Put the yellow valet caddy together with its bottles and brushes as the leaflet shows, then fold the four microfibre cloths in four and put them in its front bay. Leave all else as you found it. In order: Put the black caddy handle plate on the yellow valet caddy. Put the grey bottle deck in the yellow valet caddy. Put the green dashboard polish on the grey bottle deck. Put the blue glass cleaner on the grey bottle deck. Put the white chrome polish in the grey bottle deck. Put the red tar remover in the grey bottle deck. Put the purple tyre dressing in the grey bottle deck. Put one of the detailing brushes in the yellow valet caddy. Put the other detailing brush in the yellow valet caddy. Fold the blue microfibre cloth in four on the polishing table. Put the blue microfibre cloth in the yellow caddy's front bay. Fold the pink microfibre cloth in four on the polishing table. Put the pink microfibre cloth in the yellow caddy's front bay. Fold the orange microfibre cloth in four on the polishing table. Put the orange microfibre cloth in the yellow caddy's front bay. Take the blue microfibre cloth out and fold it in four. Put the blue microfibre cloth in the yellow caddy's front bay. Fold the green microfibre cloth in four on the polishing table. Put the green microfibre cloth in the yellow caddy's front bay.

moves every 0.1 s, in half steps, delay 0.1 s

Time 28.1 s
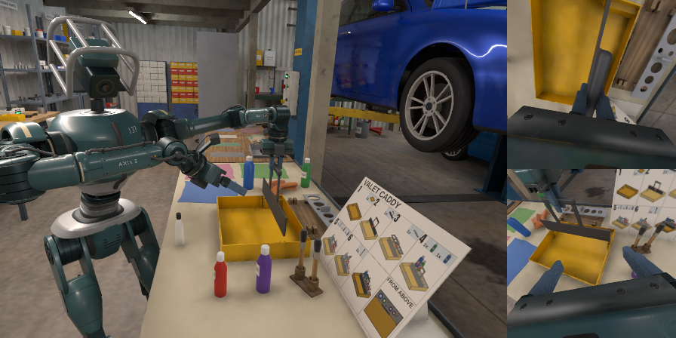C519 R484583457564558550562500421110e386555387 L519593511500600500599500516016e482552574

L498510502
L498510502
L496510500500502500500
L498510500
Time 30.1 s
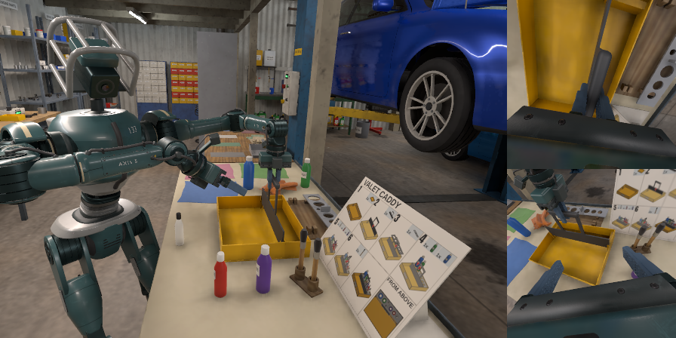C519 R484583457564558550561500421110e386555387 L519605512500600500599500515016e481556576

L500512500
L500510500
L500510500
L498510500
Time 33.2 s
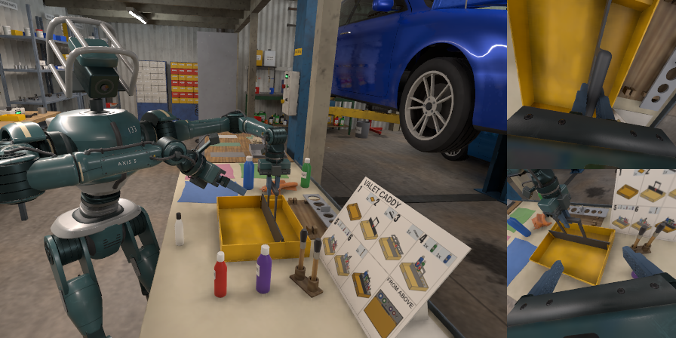C519 R483583457564558550562500421110e386555387 L518612512501600500599499515016e481558577

L502536502
L500538502
L500538502
L500538502
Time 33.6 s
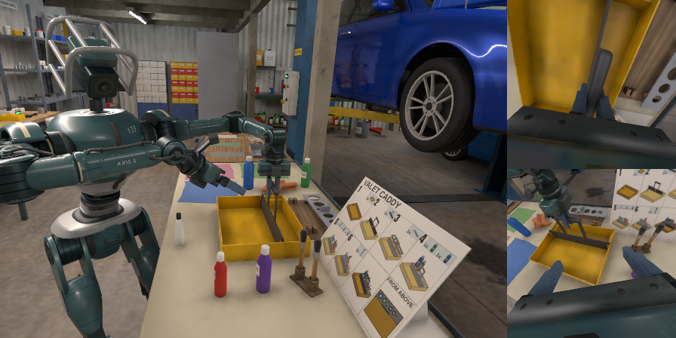C519 R483582457564558550561500421110e386555387 L518613511501600499599499515016e481558577

L500538502
L500540504
L500534504
L500534504
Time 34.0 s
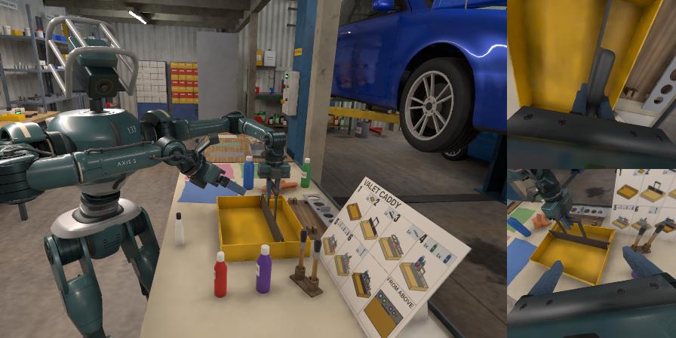C519 R483583457564558550561500421110e386555387 L518615511501600499599499515016e481559577

L500538504
L500538504
L500536504
hold
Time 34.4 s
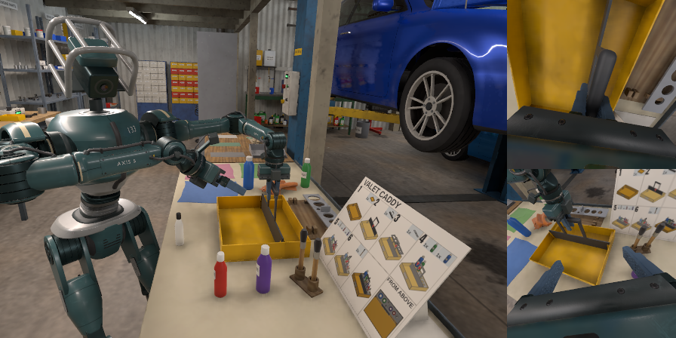C519 R483582457564558550561500421110e386555387 L518616511501600499599499515016e481559577

hold
hold
L501510506502498502522
L500492504
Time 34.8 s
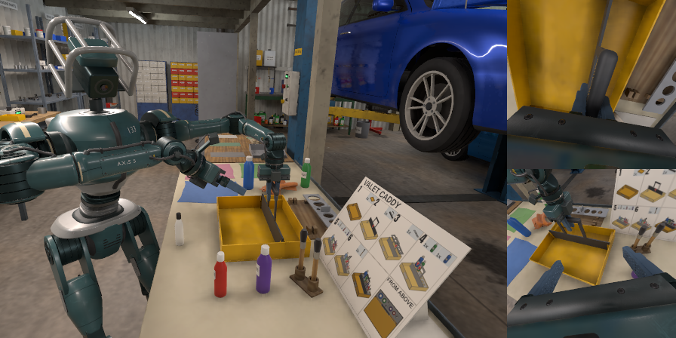C519 R483582457564558550561500421110e386555387 L518617511501600499599499515016e481559577

L500470502502498502500
L498450498
L500450500502500502500
L502454500
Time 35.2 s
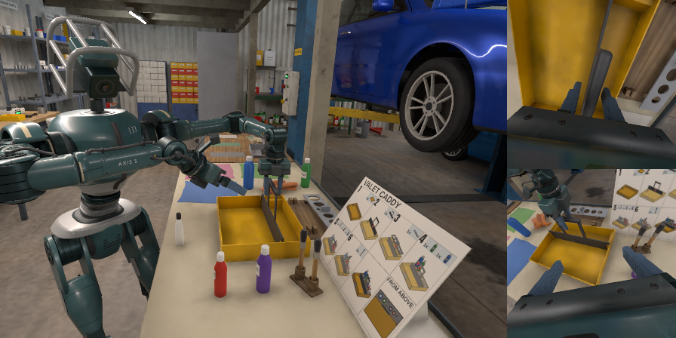C519 R484582457564558550562500421110e386555387 L518610512500600500599500516038e481558577

L502454500
L500458500
L500472500
hold
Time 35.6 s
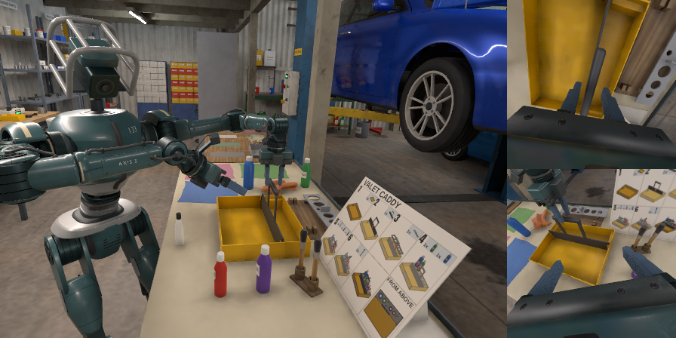C519 R484583457564558550562500421110e386555387 L519601512499600501599501516038e482556576

hold
hold
L511498507502512498500
L522494516502526498500
L528492519502534498500
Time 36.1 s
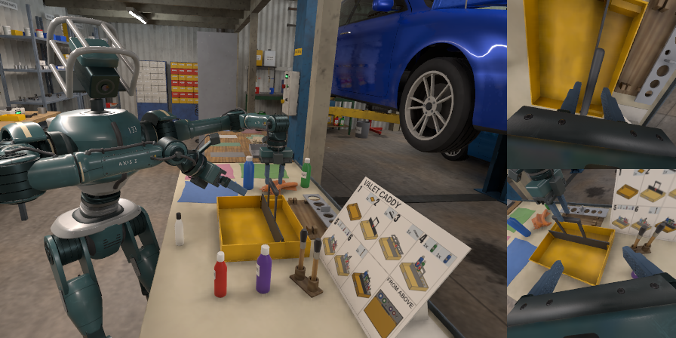C519 R484583457564558550562500421110e386555387 L519600512500600501599500513038e482556575

L530492519502536496500
L528492519502536496500
L528492519502536496500
L528492519502534496500
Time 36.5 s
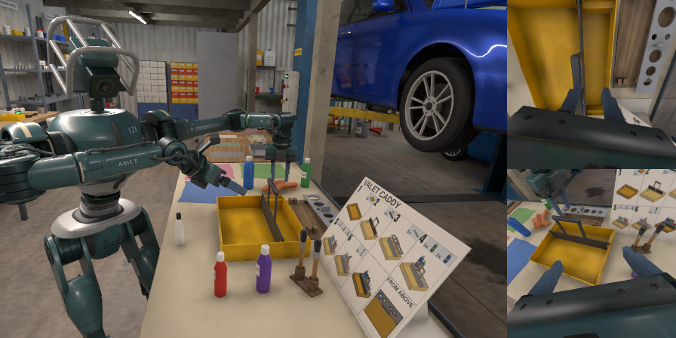C519 R484583457564558550561500421110e386555387 L525599516502600502599498488038e482556576

L528492517502534496500
L528492517502534496500e498494502
L530492519502536496500e498494502
L530492519502536496500e500496500
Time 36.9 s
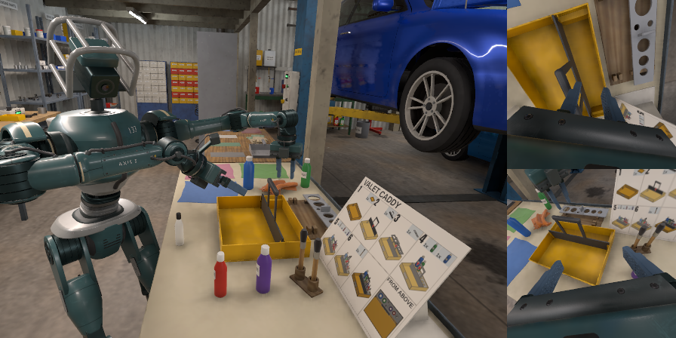C519 R484583457564558550561500421110e386555387 L531597520506600503593496464038e482555576

L528494519502536496500e500498500
L528494517502534496500
L530496519504534496500
L536506521504534496500
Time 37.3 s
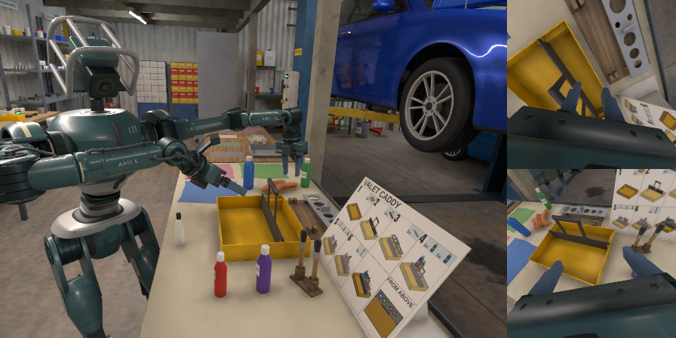C519 R484583457564558550562500421110e386555387 L537595524509600502581494441038e481555576

L540516522506534495500
L542522522506534495500
L542522522506534495500
L542524522506534495500
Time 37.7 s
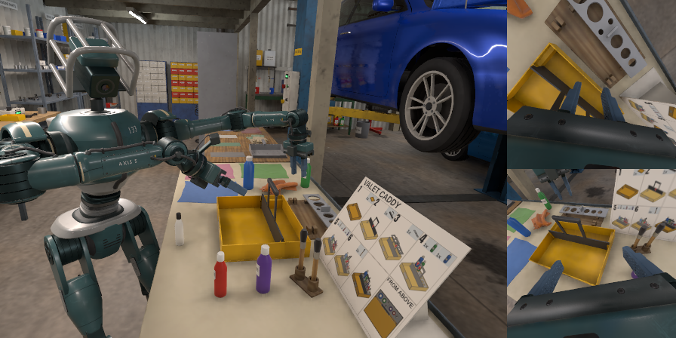C519 R484583457564558550561500421110e386555387 L545598528512599503564494423038e482555575

L544522524508534495500
L544522524507534493500
L544524522505534493500
L542530522506532495500
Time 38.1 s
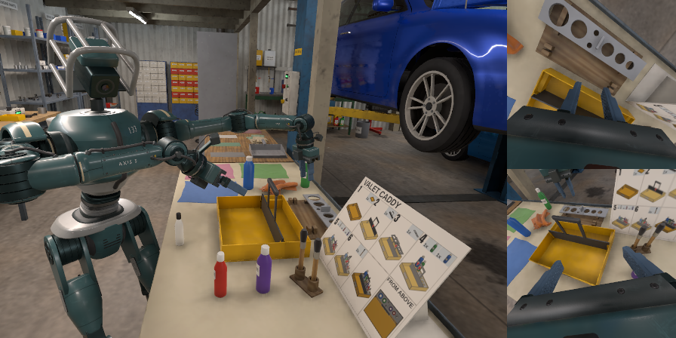C519 R484583457564558550561500421110e386555387 L554602533516599504543497410038e483556573

L544538522506528495500
L546556522504522498500
L546570522502516498500
L546578522502512498500
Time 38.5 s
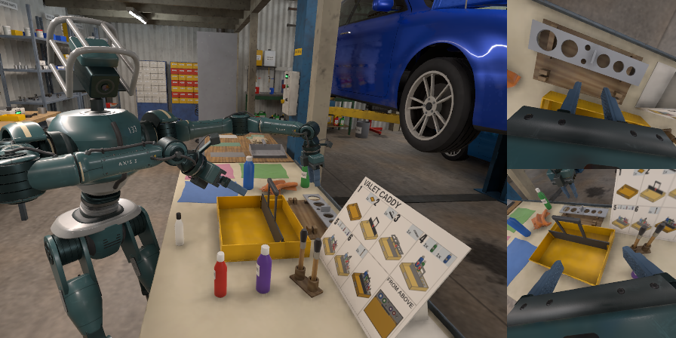C519 R484583457564558550561500421110e386555387 L564611537520598504524499403038e486558569

L544572520504510496500
L529546513
hold
hold
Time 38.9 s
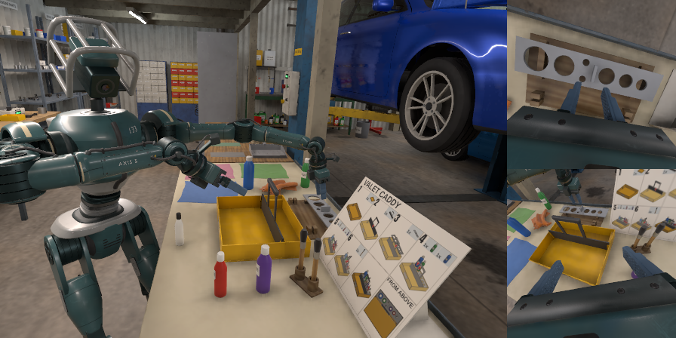C519 R484583457564558550561500421110e386555387 L572625541521598504517501401038e489564561

hold
L506514499500502500490
L512528501
L514536499
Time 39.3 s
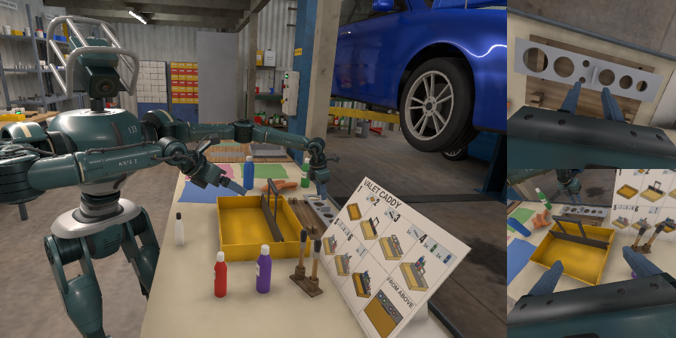C519 R484583457564558550562500421110e386555387 L572625542522598504516500401037e489564560

L514536501
L512536501498502500500
L510534501
L510536501
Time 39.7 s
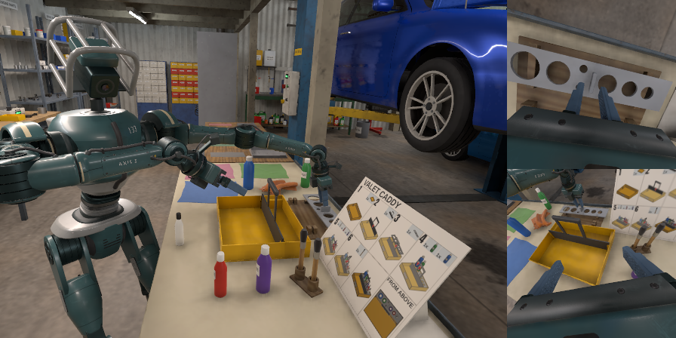C519 R484583457564558550561500421110e386555387 L575633542521598503515500401028e491569554

L508534501
L504522500
hold
hold
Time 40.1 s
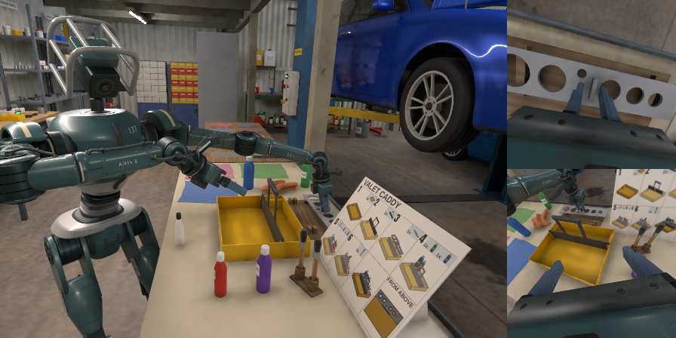C519 R484583457564558550561500421110e386555387 L577639542521598503515500401028e491573547

hold
hold
L500500500500500500472
hold
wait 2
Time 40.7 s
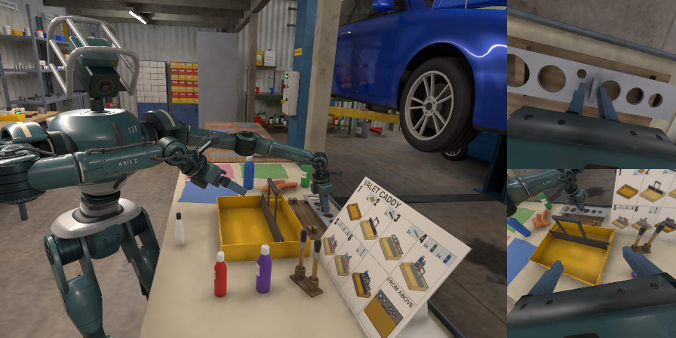C519 R484583457564558550562500421110e386555387 L577639542521598503515500401019e491573547

hold
hold
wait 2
L498480500
L496460498
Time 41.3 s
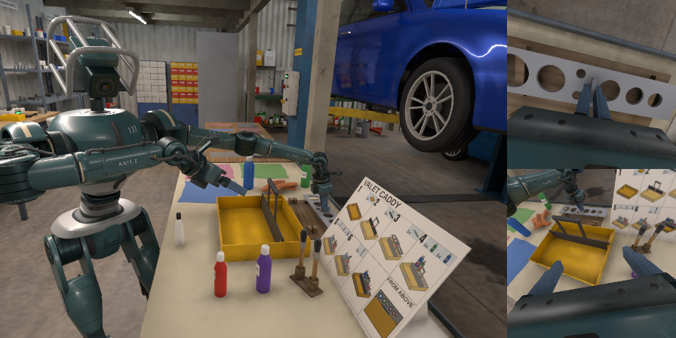C519 R484583457564558550561500421110e386555387 L577639542521598503515500401008e491573547

L488450497
L478454496500500502500
L474456496
Re500500500 L471458495498500502500e488468541
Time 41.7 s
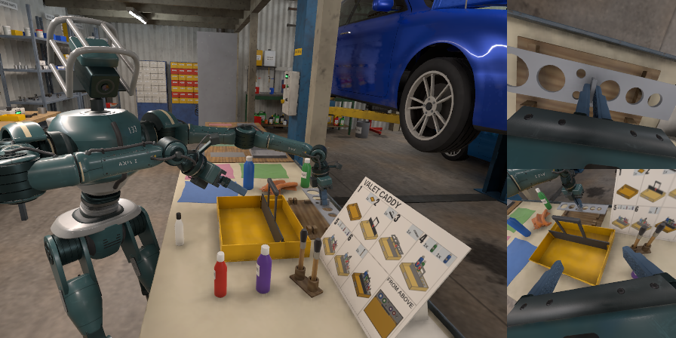C519 R484583457564558550562500421110e386555387 L574631541521598503515500401008e490567556

L471458495498500504500
L471460495
L467464493500500504500
L461472492499500506500
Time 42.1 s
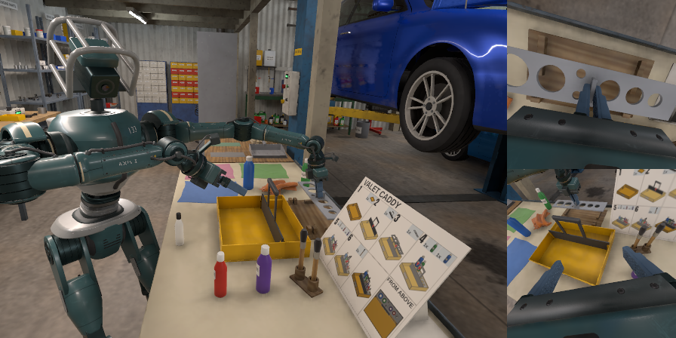C519 R484583457564558550562500421110e386555387 L569622540519598503515500401008e488562564

L455478492499500508500
L453482492499500508500
L453484490499500508500
L453484490497500508500
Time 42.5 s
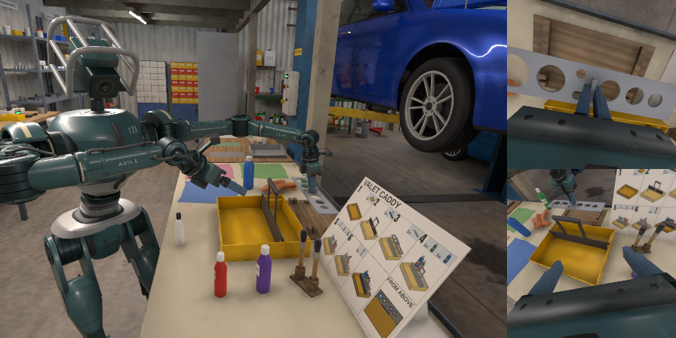C519 R484583457564558550562500421110e386555387 L560617539515599503515500401008e485560571

L451484491499500508500
L451484491499500508500
L451484489499500508500
L453486488499500508500
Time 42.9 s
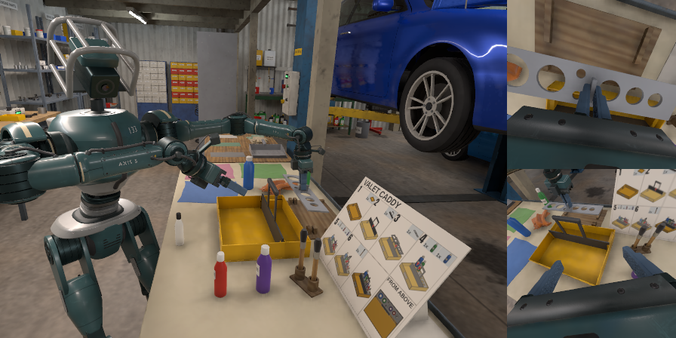C519 R484583457564558550562500421110e386555387 L550614537509600502515500401008e482559577

L456490482499500508500
L459494474499500508500
L461498470499500508500
L463500467499500506500
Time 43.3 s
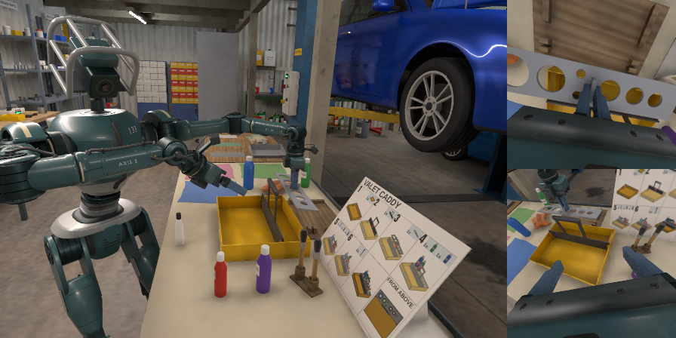C519 R484583457564558550562500421110e386555387 L540612533504600501515500401008e480560580

L470504463498500504500
L480508460
L488514455498500502500
L492518455
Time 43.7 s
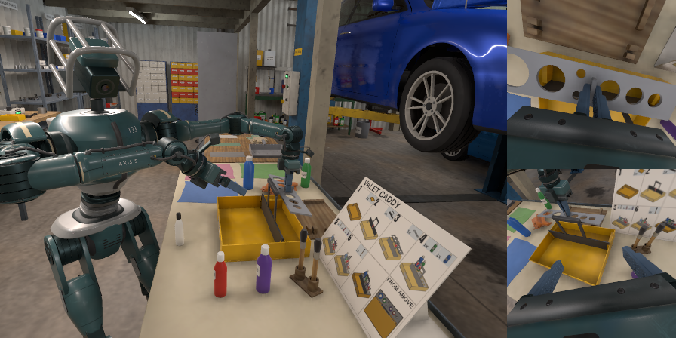C519 R484583457564558550561500421110e386555387 L534613526501600500515500401008e481560578

L494518454
L494520458e514494475
L491530469
L492536481
